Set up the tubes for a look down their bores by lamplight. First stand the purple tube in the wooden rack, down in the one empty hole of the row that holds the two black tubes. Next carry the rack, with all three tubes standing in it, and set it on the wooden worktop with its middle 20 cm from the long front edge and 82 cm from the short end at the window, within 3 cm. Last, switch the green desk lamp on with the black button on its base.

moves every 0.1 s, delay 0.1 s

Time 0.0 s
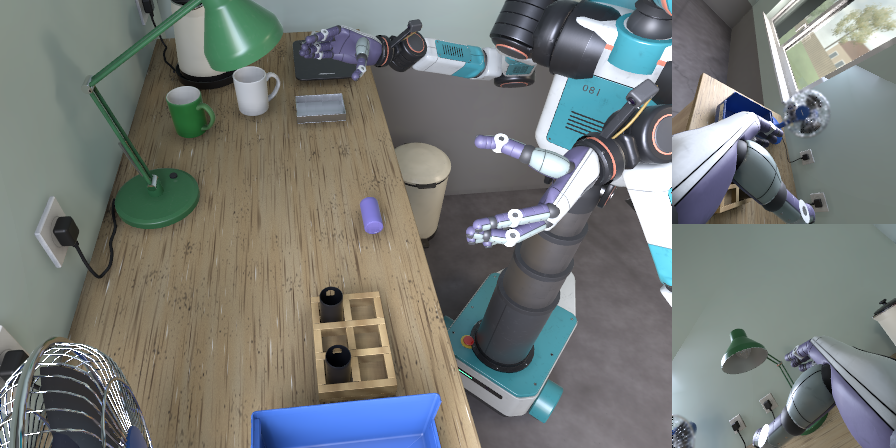C547 R499622477460500409417459537093t515490622i521603619m504605623r487605619l472601598e611659537 L546598361401499516515466593093t515510622i521397619m504395623r487394619l472399598e641652348

hold
R500500499502499501500t500504500i500497501m500496500r500496500l500498501 L500499497500499499500
R501502497504498502500t500505500i500496501m500495500r500495500l500497502 L501498493500498498500
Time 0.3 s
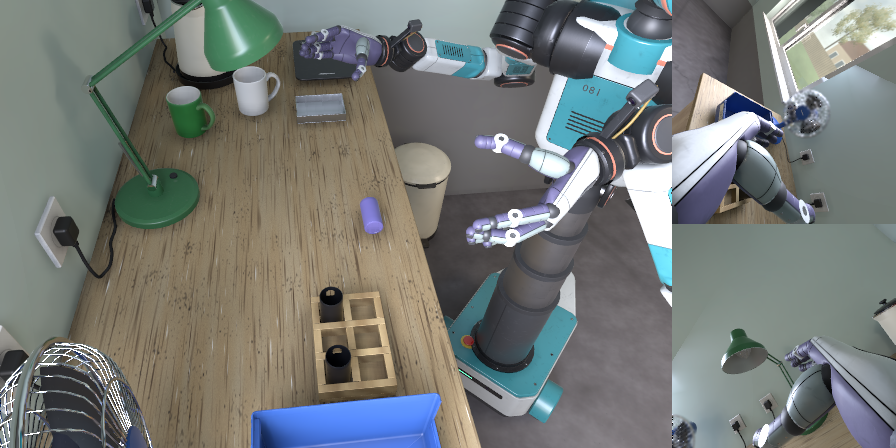C547 R499622477460500408417458536093t515491622i521603619m504604623r487605620l472601599e611659537 L546598360401499515515465593093t515510622i521397619m504395623r487394619l472399598e640652348

R501505492509497504500m500495500 L501496486500496497500
R501507487514495507500t500504500i500497501m500495500r500496500 L502495479501494496500
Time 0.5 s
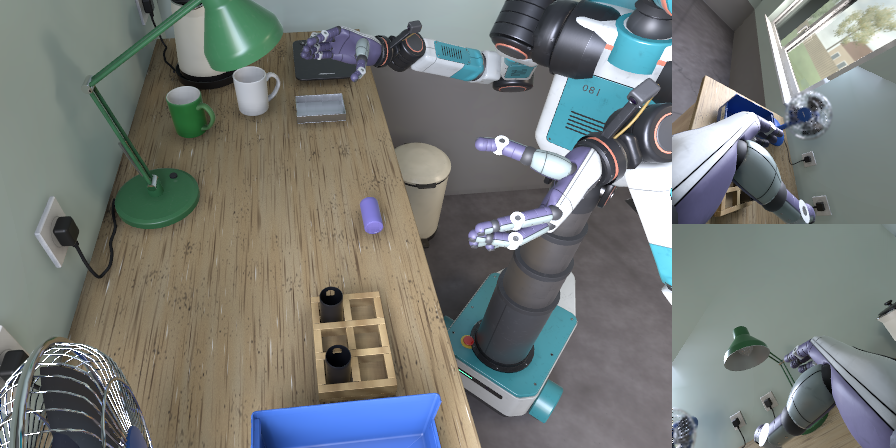C547 R499623476461503408417456533092t515494622i521600620m504601623r488601620l472599600e610661535 L546598359401501514513465593093t515510622i521397619m504395623r487394619l472399598e640651348

R501509482519492510500t500504500i500499500m500495500r500496500l500497501 L501495479501494496500
R502511479523491512500t500504500r500496500l500497502 L501496484500495497500
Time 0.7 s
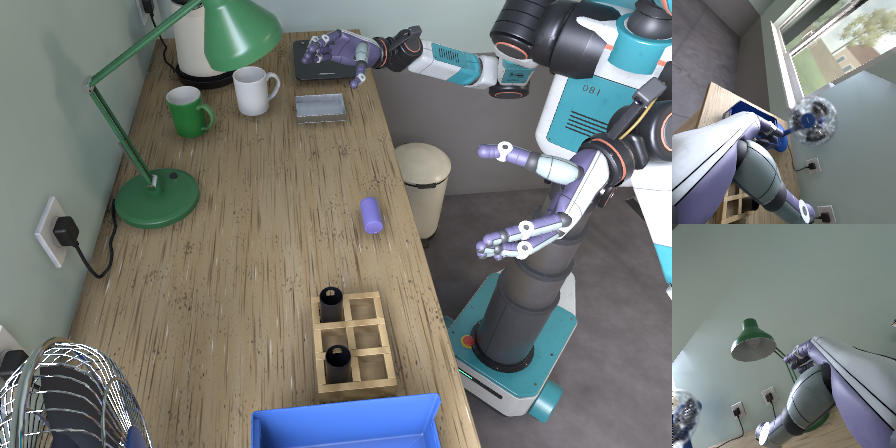C547 R499625473465512407419447524088t515496622i521599620m504599623r488599620l472598600e608664533 L546597354400504509507464593093t515510622i521397619m504395623r487394619l472399598e640649346

R503511479524490513500t500503500i500499500m500497500 L501497491500497498500
R504511480524489514500i500500501l500501500e479500506
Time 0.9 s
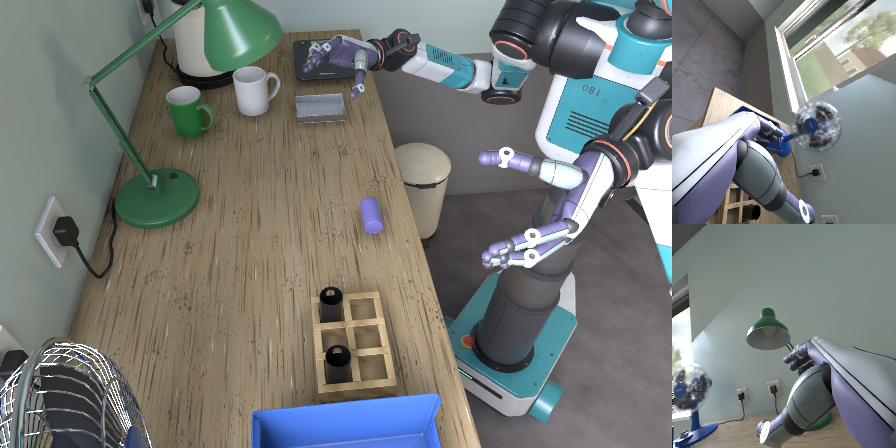C547 R500628468470525408424436508084t515498622i521599620m504596623r488597620l472596601e604667531 L546596351400506506504464593093t515510622i521397619m504395623r487394619l472398598e639647345

R504512481523489515500i500497501l500499501e479498507
R504513482522489516500i500496501
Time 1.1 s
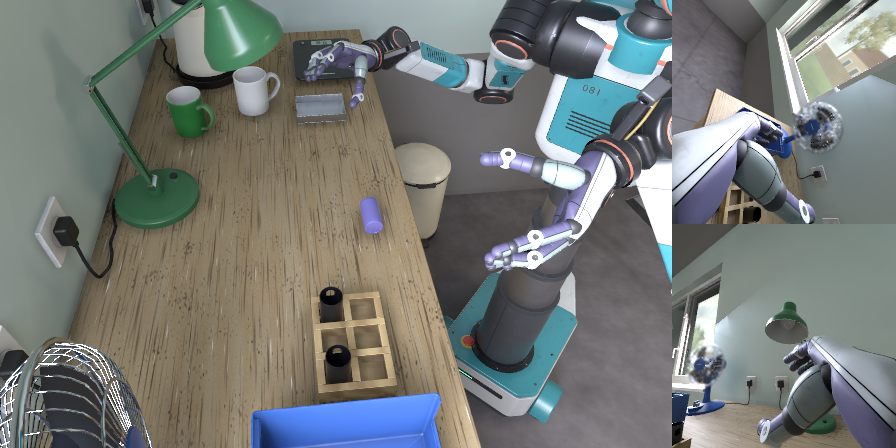C547 R501631464474538411431428489082t515499622i521598621m504595623r488596620l472596601e599667532 L547596350400506506503464593093t515510622i521397619m504395623r487394619l472398598e639647345

R505512483521488517500i500497501
R506511485520487517500
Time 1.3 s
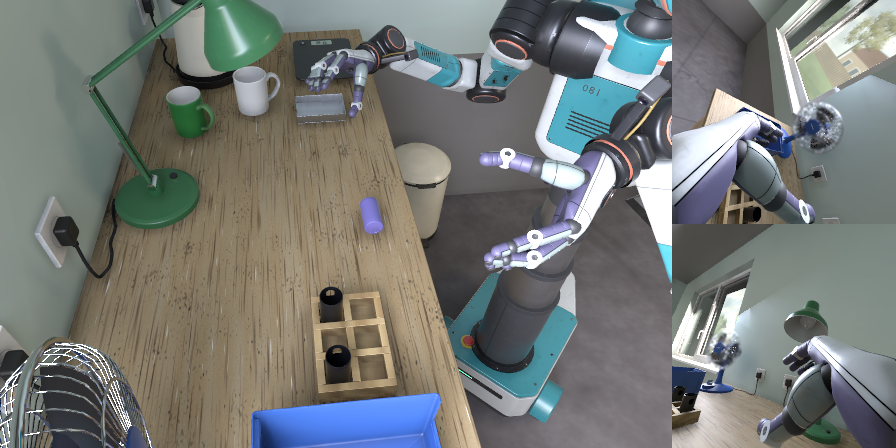C547 R502634460476549416443423472081t515500622i521595621m504595623r488596620l472595602e595667533 L546596350400506506503464593093t515510622i521397619m504395623r487394619l472399598e639647345

R506512486518486517500
R505512487517485518500
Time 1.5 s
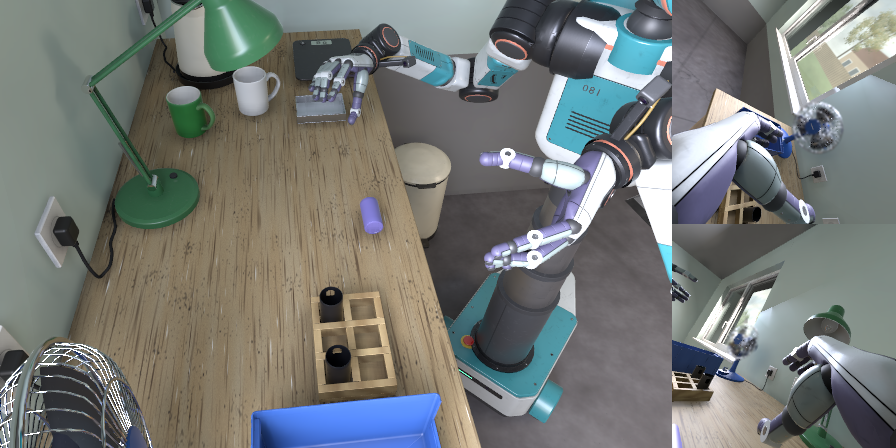C547 R504637457477558422457422455080t515500622i521595622m504595623r488596620l472595602e590667534 L547596350400506506503464593093t515510622i521397619m504395623r487394619l472398598e639647345

R505511488516484519500 L500500500
R506510489515484520500
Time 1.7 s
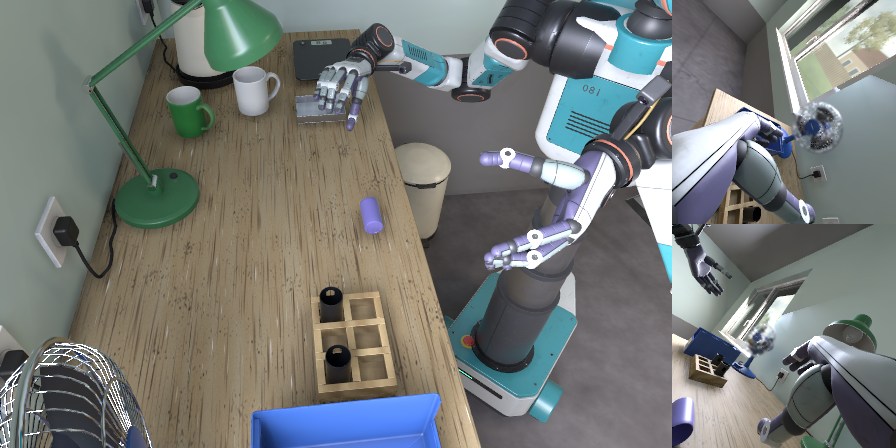C547 R505641453477565427479424439080t515500622i521595622m504595623r488596620l472595602e583666534 L546596350400506506503464593093t515510622i521397619m504395623r487394619l472399598e639647345

R506510490514484520500e478494504
R506510490513483520500
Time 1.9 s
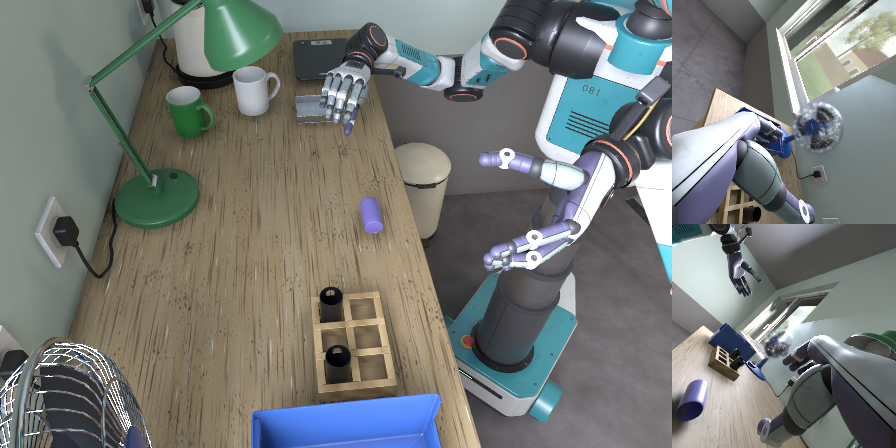C547 R506643451475568432499429429080t515500622i521595622m504595623r488596620l472595602e578666534 L546596350400506506503464593093t515510622i521397619m504395623r487394619l472398598e639647345

R506510491512481520500
R505509492511481519500
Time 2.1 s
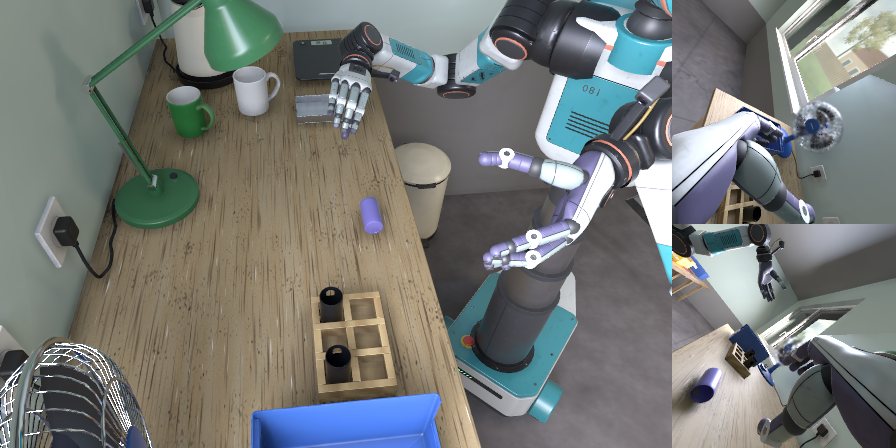C547 R507645450474570434515435426080t515500622i521595622m504595623r488596620l472595602e576665535 L546596351400506506503464593093t515510622i521397619m504395623r487394619l472399598e639647345

R505509491509480519500 L500500499
R506509491508479519500
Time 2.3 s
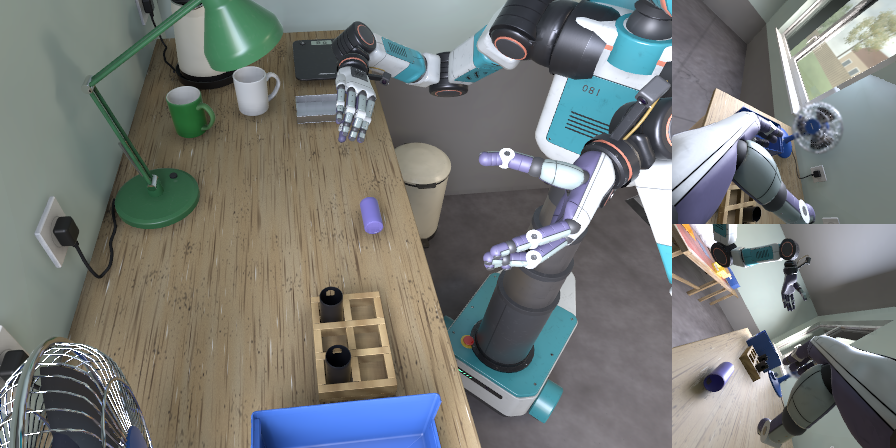C547 R509648448473571435540447425080t515500622i521595622m504595623r488596620l472595602e568663534 L546596350400506506503464593093t515510622i521397619m504395623r487394619l472399598e639647345

R505509492507479519500
R505508493506478518500
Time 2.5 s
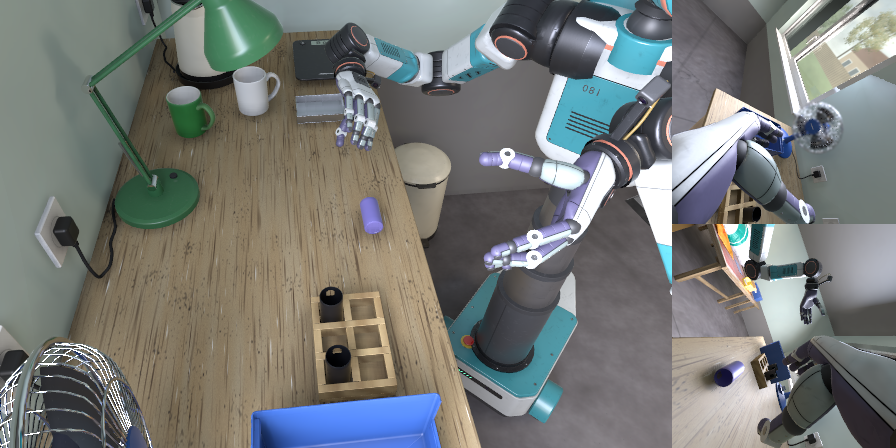C547 R510649446473571435554455429080t515500622i521595622m504595623r488596620l472595602e565663534 L546596350400506506503464593093t515510622i521397619m504395623r487394619l472399598e639647345

R505509493505477517500e475489499
R505509493505476516500
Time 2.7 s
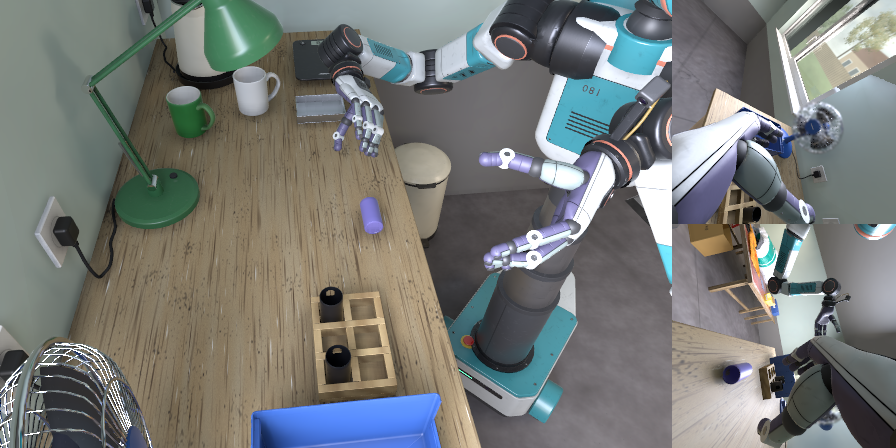C547 R511651444475570433571466438080t515500622i521595622m504595623r488596620l472595602e560661533 L546596350400506505503464593093t515510622i521397619m504395623r487394619l472398598e639647345

R505509493504476515500
R505509493503475514500
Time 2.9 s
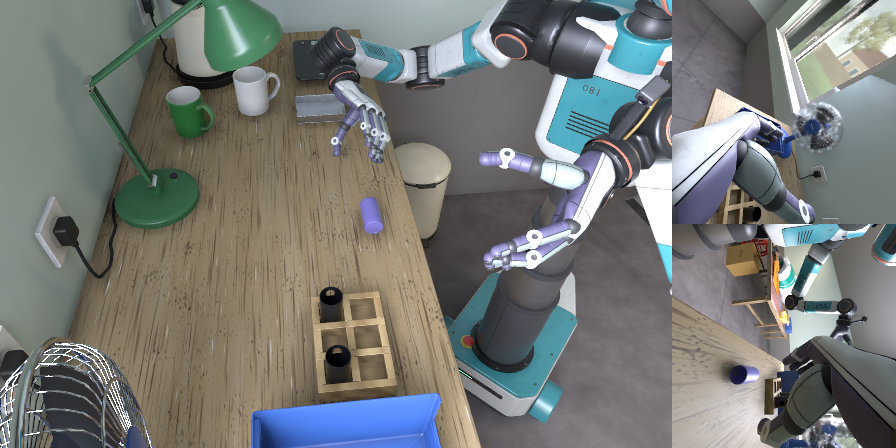C547 R512653443479569431585478452080t515500622i521595622m504595623r488596620l472595602e554659533 L546596350400506506503464593093t515510622i521397619m504395623r487394619l472399598e639647345

R506511493502474513500
R506512492502473511500
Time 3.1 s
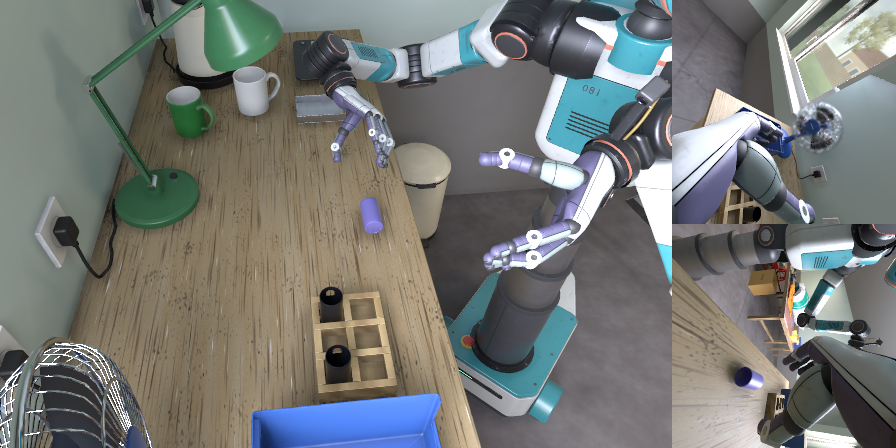C547 R514656441488568428596490474080t515500622i521595622m504595623r488596620l472595602e546655531 L546596350400506506503464593093t515510622i521397619m504395623r487394619l472399598e639647345

R506512492502474509500
R505512493502477506500e474483493
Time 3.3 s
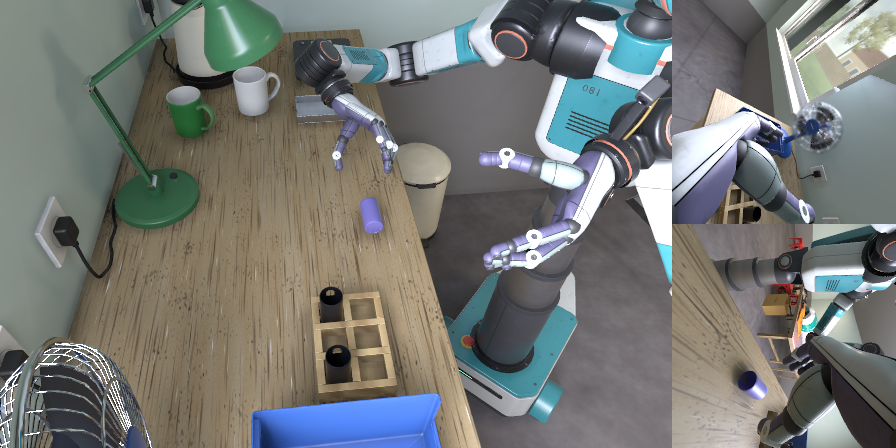C547 R515658439495569427599496490080t515500622i521595622m504595623r488596620l472595602e543654529 L546596350400506506503464593093t515510622i521397619m504395623r487394619l472398598e639647345

R505510495502483504500
R503506497502489502500
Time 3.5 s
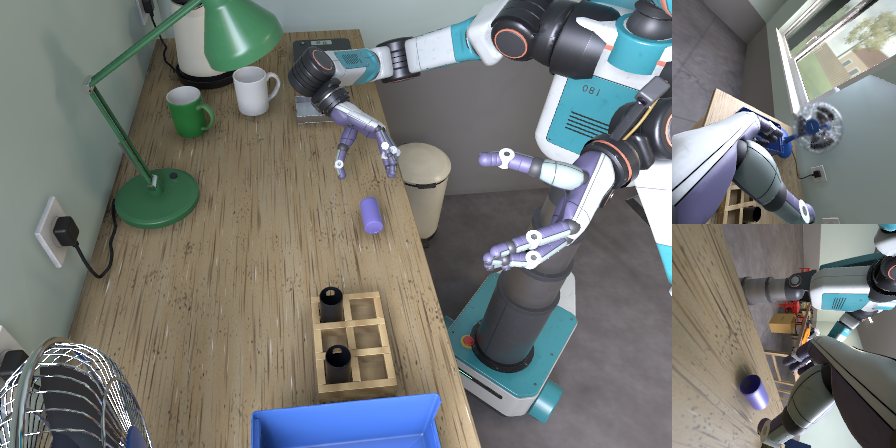C547 R517661438504570428600500506080t515500622i521595622m504595623r488596620l472595602e537650528 L546596350400506506503464593093t515510622i521397619m504395623r487394619l472398598e639647345

R502503499501494501500
hold
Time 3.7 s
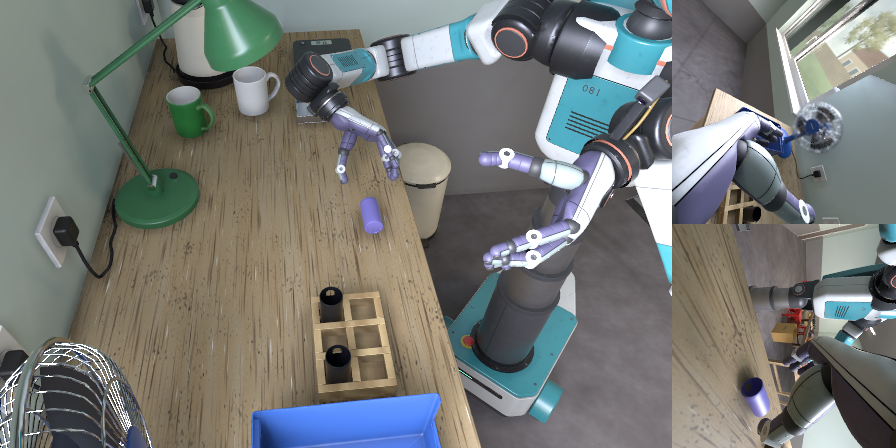C547 R517662437508570430599501513080t515500622i521595622m504595623r488596620l472595602e534648526 L546596350400506506503464593093t515510622i521397619m504395623r487394619l472398598e639647345

hold
hold
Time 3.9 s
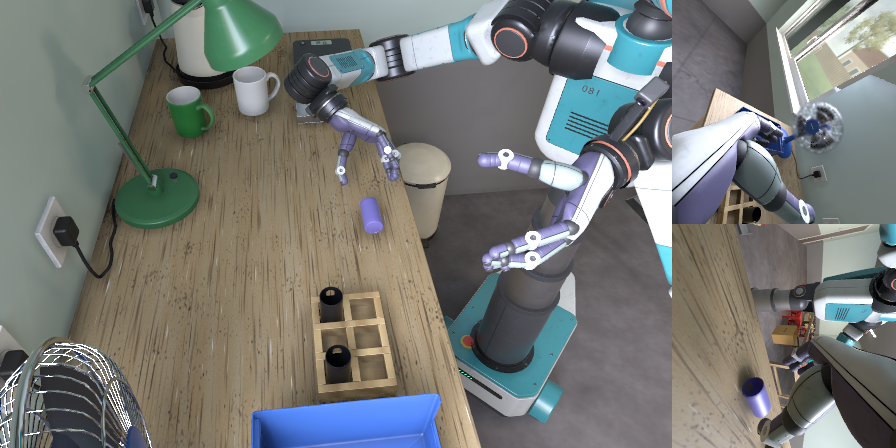C547 R517663437509570430599501514080t515500622i521595622m504595623r488596620l472595602e533648526 L546596350400506506503464593093t515510622i521397619m504395623r487394619l472398598e639647345

L501499500
hold
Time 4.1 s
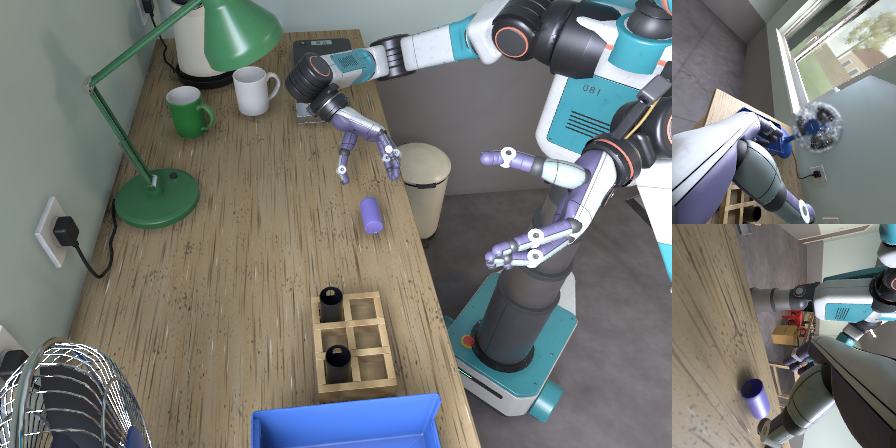C547 R518663437509570430599501514080t515500622i521595622m504595623r488596620l472595602e534648526 L547596350400506505503464593093t515510622i521397619m504395623r487394619l472398598e639647345

L499500500
R499500499
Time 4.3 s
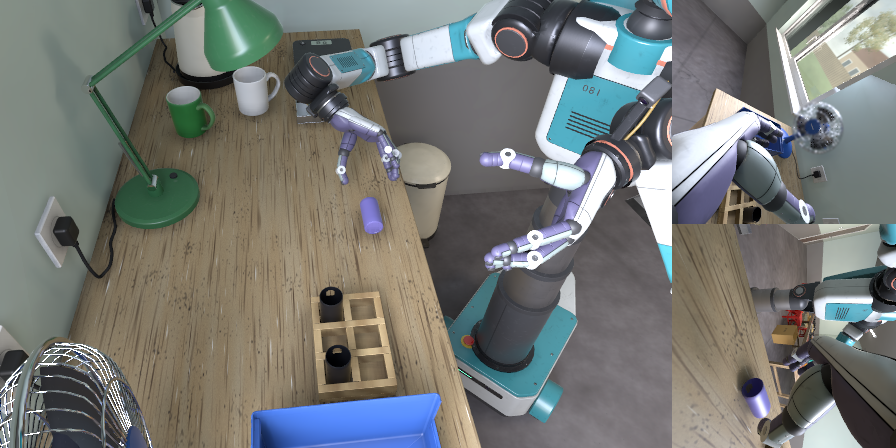C547 R517663437509570430599501514080t515500622i521595622m504595623r488596620l472595602e534648526 L546596350400506506503464593093t515510622i521397619m504395623r487394619l472398598e639647345

hold
hold
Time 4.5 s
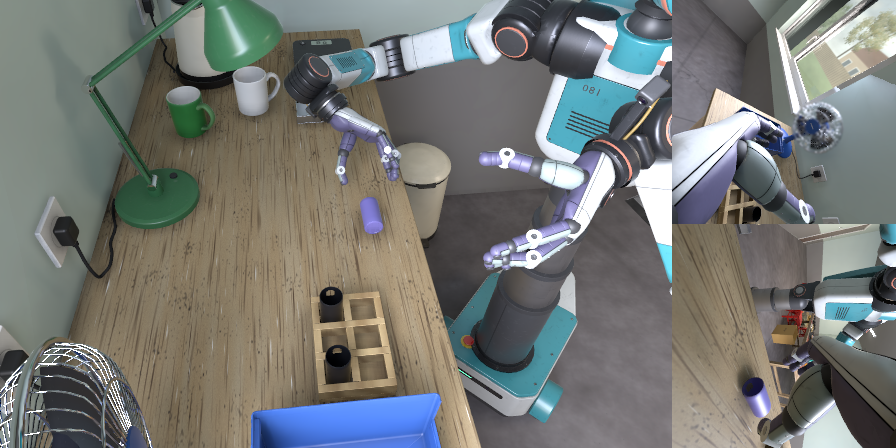C547 R517663437509570430599501513080t515500622i521595622m504595623r488596620l472595602e533648526 L546596350400506506503464593093t515510622i521397619m504395623r487394619l472398598e639647345

R501499500
hold
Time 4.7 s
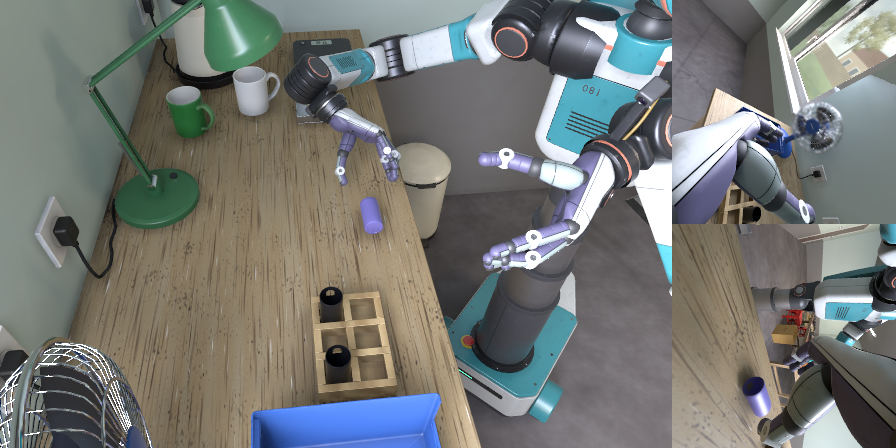C547 R517663437509570430599501513080t515500622i521595622m504595623r488596620l472595602e533648526 L546596350400506506503464593093t515510622i521397619m504395623r487394619l472398598e639647345

R501501500t500502500i500498500m500498500r500499500l501498501
R501506497t500505500i500495501m500494500r500495500l501496502
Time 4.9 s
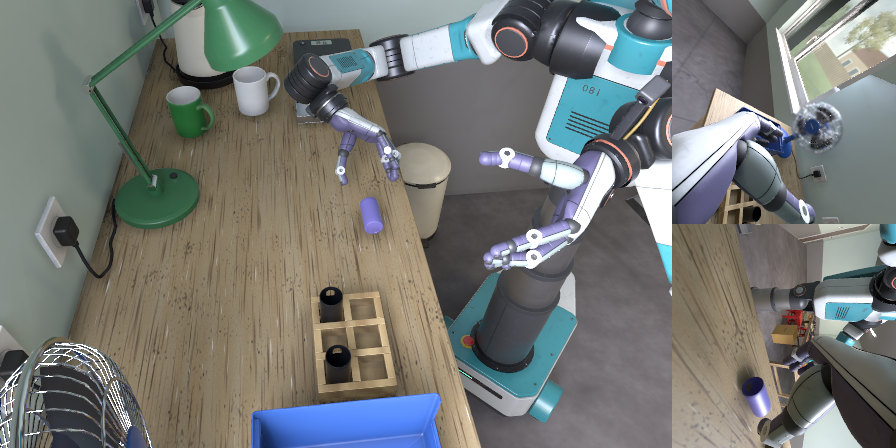C547 R517663437509570430599501513080t515500622i521595622m504595623r488596620l472595602e533648526 L546596350400506506503464593093t515510622i521397619m504395623r487394619l472399598e639647345

R501512493t500508500i500492501m500491500r500492500l501493503
R501517490t500510500i500490501m500489500r500489500l500491503
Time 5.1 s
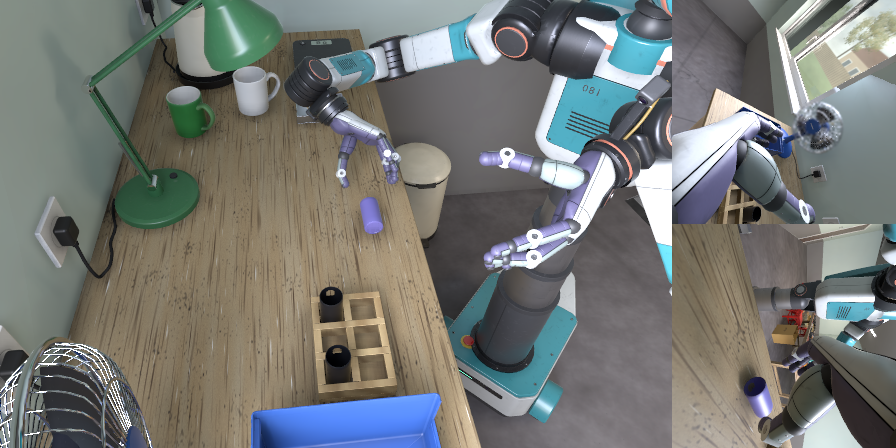C547 R517665436509570430599501513074t515502622i521592622m504592623r488593620l472592603e533648526 L546596350400506506503464593093t515510622i521397619m504395623r487394619l472399598e639647345

R501519489t500510500i500489501m500489500r500489500l500490503
R501517490t500508500i500489500m500489500r500489500l500490503
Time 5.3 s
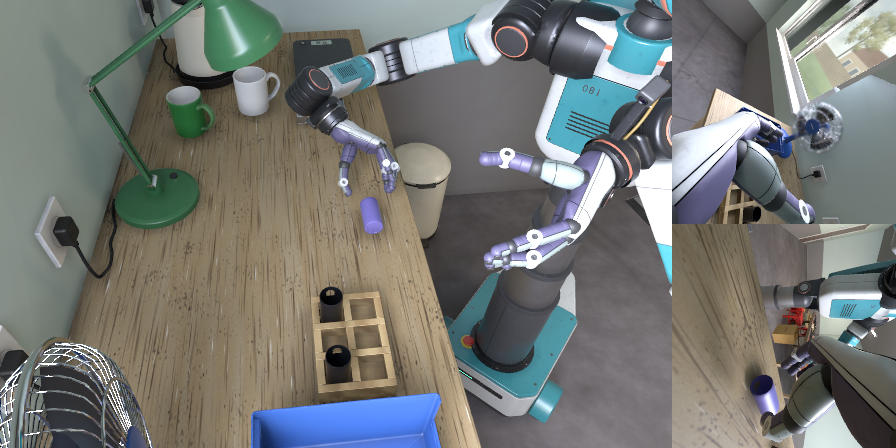C547 R518669434509570430599501514062t515508622i521585623m504585623r488587620l472586605e533649524 L546596350400506506503464593093t515510622i521397619m504395623r487394619l472398598e639647345

R501514491t500506500i500489500m500489500r500489500l500491502
R501512493t500505500i500491500m500489500r500489500l500490501
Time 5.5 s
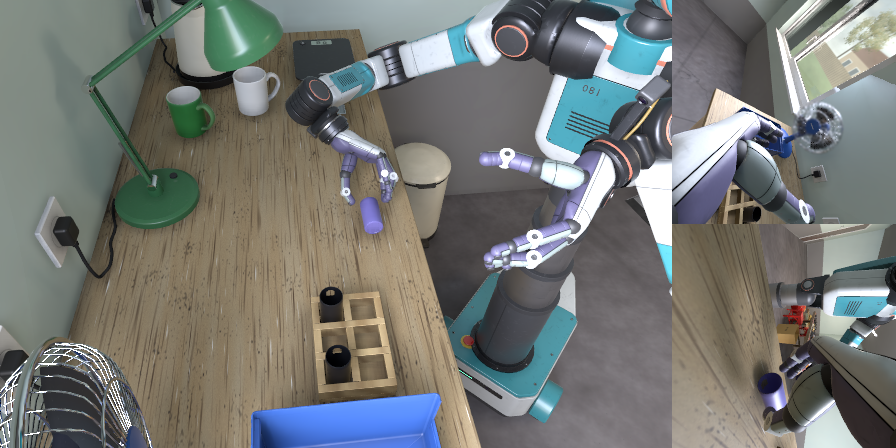C547 R518673431509570430599501514047t515514622i521577623m504576623r488578620l472579607e533651522 L546596350400506506503464593093t515510622i521397619m504395623r487394619l472398598e639647345

R501508495t500506500i500493500m500495500r500489500l500495501
R501504498t500507500i500495500m500495500r500494500l500496500
